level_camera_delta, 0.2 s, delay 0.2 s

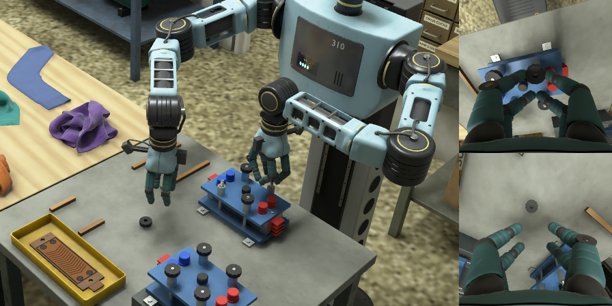R -64 1023 1261, 1 100 1, 13 -1 99, 38, tips 18 -27 131, 19 27 131, -19 27 131, -19 -27 131. L 175 995 1309, 0 100 0, 56 0 -83, 23, tips 19 19 131, 19 -20 131, -19 -7 127, -19 9 127. Base. Camera 1125, 5 58 81, 100 -9 0

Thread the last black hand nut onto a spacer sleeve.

R483551501499451501501t500499500i500500500m500500500r500501500 L500500500500500500485t500491497i500514495m500500500r500499500 B500500500
